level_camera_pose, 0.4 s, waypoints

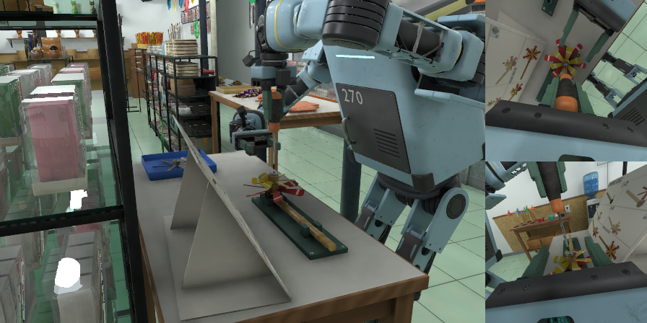R 54 282 1076, 32 0 -95, -95 -1 -32, 70. L 76 181 1023, -1 100 -2, 82 2 58, 29. Base. Camera 432, -1 29 96, 100 2 0
R514570519532500405405499468070 L519545506499600498582502558029 B500500500

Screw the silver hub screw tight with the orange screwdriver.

L519545505499600499505501600000
